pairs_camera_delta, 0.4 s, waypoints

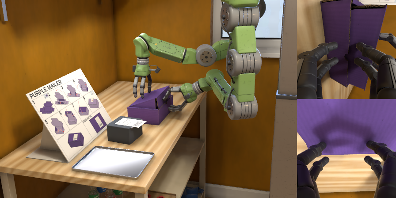R -30 -33 1879, -1 95 32, -33 29 -90, 79, tips 19 -47 146, 18 48 146, -18 47 147, -18 -47 147. L 99 17 1802, -80 42 43, -50 -86 -11, 36, tips 19 26 147, 18 -25 147, -18 -25 147, -18 25 147. Base. Camera 656, -4 -95 -31

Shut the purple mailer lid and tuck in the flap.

R: position x=+8 y=+10 z=+0 rotation rx=+0.3 ry=-0.2 rz=-0.2 grip=+2 thumb thumb_x=+0 thumb_y=-1 thumb_z=+1 index index_x=+0 index_y=+1 index_z=+0 middle middle_x=+0 middle_y=+0 middle_z=+0 ring ring_x=+0 ring_y=+0 ring_z=+0 | L: position x=-14 y=-7 z=-82 rotation rx=-3.4 ry=+2.9 rz=-9.6 grip=+9 thumb thumb_x=+0 thumb_y=+4 thumb_z=-1 index index_x=+0 index_y=-5 index_z=+0 middle middle_x=+0 middle_y=-4 middle_z=+0 ring ring_x=+0 ring_y=+5 ring_z=+0 | base forward=+0 left=+0 turn_left=+0.0
